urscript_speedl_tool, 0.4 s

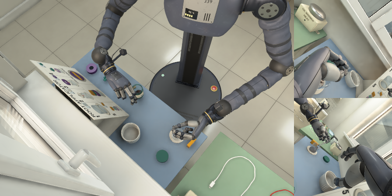R -130 973 442, 21 82 -53, 60 -54 -59, 60, tips 15 9 125, 23 85 126, 7 84 125, -10 40 66, -21 39 60. L 70 1018 314, -99 11 12, 10 -17 98, 0, tips 14 -41 124, 24 -52 126, 6 -53 125, -10 -43 56, -22 -42 51. Base. Camera 1144, -5 91 41, 100 5 0

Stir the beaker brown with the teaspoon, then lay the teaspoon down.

speedl(in_tool([0.000, 0.000, 0.000, 0.00, 0.00, 0.00]), a=5) # right
rq_move(94) # right
set_thumb([0.000, 0.000, 0.000]) # right
set_index([0.000, 0.000, 0.000]) # right
set_middle([0.000, 0.000, 0.000]) # right
set_ring([0.000, 0.000, 0.000]) # right
set_little([0.000, 0.000, 0.000]) # right
speedl(in_tool([-0.007, 0.028, -0.018, 0.00, 0.00, 0.00]), a=5) # left
rq_move(255) # left
set_thumb([0.000, 0.000, 0.000]) # left
set_index([0.000, 0.000, 0.000]) # left
set_middle([0.000, 0.000, 0.000]) # left
set_ring([0.000, 0.000, 0.000]) # left
set_little([0.000, 0.000, 0.000]) # left
set_base([0.000, 0.000, 0.000])
